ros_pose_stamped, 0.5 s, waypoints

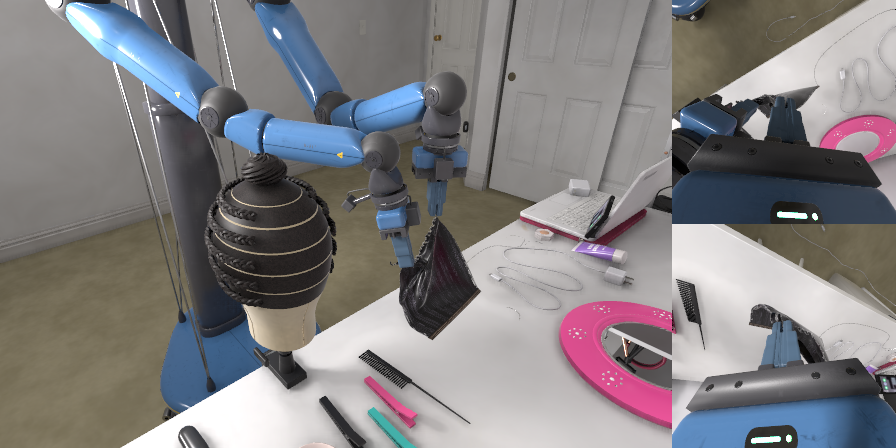R 651 129 852, 21 15 -97, -59 81 0, 2. L 646 215 935, 0 0 -100, 63 78 0, 2. Camera 1114 -410 1297, -70 55 -46, 63 77 -3
right_pose: {position: {x: 0.6508, y: 0.1287, z: 0.8519}, orientation: {x: -0.305, y: 0.943, z: 0.040, w: 0.124}}
right_gripper: {position: 0.0021}
left_pose: {position: {x: 0.6458, y: 0.2146, z: 0.9350}, orientation: {x: 0.332, y: 0.943, z: 0.000, w: 0.001}}
left_gripper: {position: 0.0021}

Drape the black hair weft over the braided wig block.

right_pose: {position: {x: 0.6506, y: 0.1286, z: 0.8982}, orientation: {x: -0.306, y: 0.943, z: 0.040, w: 0.124}}
right_gripper: {position: 0.0030}
left_pose: {position: {x: 0.6465, y: 0.2148, z: 0.9802}, orientation: {x: 0.332, y: 0.943, z: 0.000, w: 0.001}}
left_gripper: {position: 0.0030}
